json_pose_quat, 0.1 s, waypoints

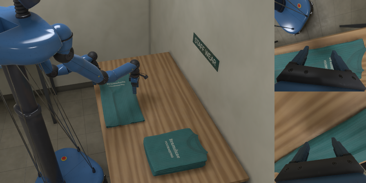R 619 -252 85, 0 0 -100, -88 -48 0, 75. L 505 66 97, -1 0 -100, 88 48 -1, 76. Base. Camera -668 -1374 1389, 60 51 -61, 63 -77 -3
{"right": {"position": [0.619, -0.252, 0.085], "rotation": [0.003, 0.860, -0.511, 0.000], "gripper": 0.075}, "left": {"position": [0.505, 0.066, 0.097], "rotation": [0.002, -0.512, -0.859, 0.003], "gripper": 0.076}, "base": [0.000, 0.000, 0.000]}

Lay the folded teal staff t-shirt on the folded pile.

{"right": {"position": [0.622, -0.246, 0.084], "rotation": [0.002, 0.870, -0.493, 0.000]}, "left": {"position": [0.499, 0.049, 0.096], "rotation": [0.002, -0.494, -0.869, 0.004]}, "base": [0.000, 0.000, -0.001]}
